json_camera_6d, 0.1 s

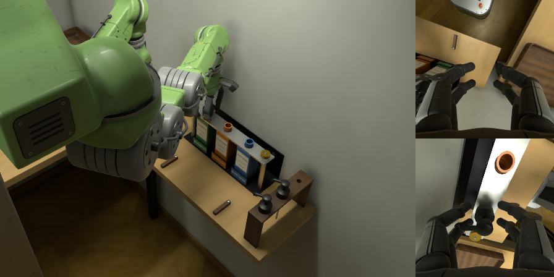R 1 -88 1404, -4 70 71, -43 63 -65, 47, tips 18 -31 147, 18 31 147, -18 31 146, -18 -31 146. L -212 -157 1362, -4 70 71, -88 -37 31, 36, tips 19 26 146, 18 -25 147, -18 -25 147, -18 25 146. Base. Camera 1089, 5 -71 -71
{"right": {"position": [0.001, -0.088, 1.404], "rotation": [0.900, 0.332, -0.281, -0.433, 0.627, -0.647], "gripper": 0.047, "thumb": [0.018, -0.031, 0.147], "index": [0.018, 0.031, 0.147], "middle": [-0.018, 0.031, 0.146], "ring": [-0.018, -0.031, 0.146]}, "left": {"position": [-0.212, -0.157, 1.362], "rotation": [-0.481, 0.607, -0.633, -0.876, -0.368, 0.312], "gripper": 0.036, "thumb": [0.019, 0.026, 0.146], "index": [0.018, -0.025, 0.147], "middle": [-0.018, -0.025, 0.147], "ring": [-0.018, 0.025, 0.146]}, "base": [0.000, 0.000, 0.000]}

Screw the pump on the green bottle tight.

{"right": {"position": [0.001, -0.088, 1.404], "rotation": [0.899, 0.334, -0.282, -0.436, 0.625, -0.647], "gripper": 0.041, "thumb": [0.018, -0.026, 0.147], "index": [0.018, 0.026, 0.147], "middle": [-0.018, 0.026, 0.147], "ring": [-0.018, -0.026, 0.146]}, "left": {"position": [-0.212, -0.157, 1.362], "rotation": [-0.481, 0.607, -0.633, -0.876, -0.369, 0.312], "gripper": 0.036, "thumb": [0.019, 0.027, 0.146], "index": [0.018, -0.026, 0.147], "middle": [-0.018, -0.026, 0.147], "ring": [-0.018, 0.025, 0.147]}, "base": [0.000, 0.000, 0.000]}
